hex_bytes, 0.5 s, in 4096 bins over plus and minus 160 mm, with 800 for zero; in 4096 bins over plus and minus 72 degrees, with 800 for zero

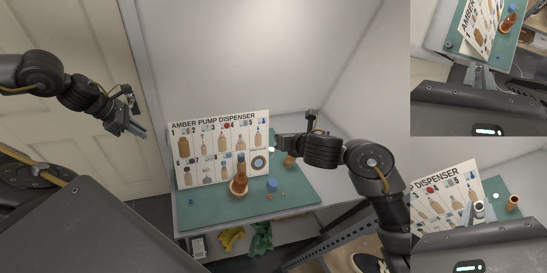R 269 453 439, -5 60 80, 100 0 6, 22. L -211 423 430, 53 83 16, 29 0 -96, 15. Base. Head 33 46. Camera 738, 0 72 70, 100 0 0

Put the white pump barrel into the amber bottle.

6643296AE8FA7FC747E2C800800800800800800EE5800800800800800
